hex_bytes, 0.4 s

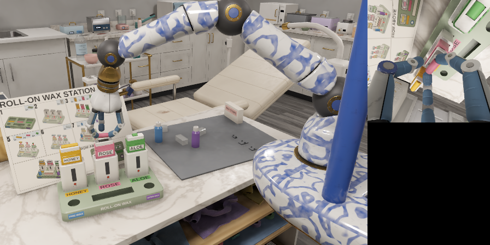R -239 425 913, -21 97 15, 37 22 -90, 27, tips 0 -18 145, 21 9 146, -21 9 146. Base. Camera 622, 0 39 92, 100 -1 0

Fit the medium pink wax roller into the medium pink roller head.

81081E875800800800EBF800800800800800800800800800800800800
